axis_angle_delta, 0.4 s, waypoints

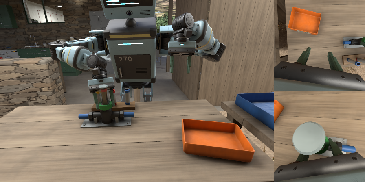R 621 -56 83, 51 27 -82, 46 -89 0, 58. L 543 269 220, 38 -5 -92, -14 -99 0, 58. Camera 1199 158 380, -92 -11 -36, -11 99 -3

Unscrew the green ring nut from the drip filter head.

right position: 0.2 0.0 0.5; rotation: 0.03 -0.02 1.00 29.2; gripper: 4.4
left position: 0.0 0.1 0.0
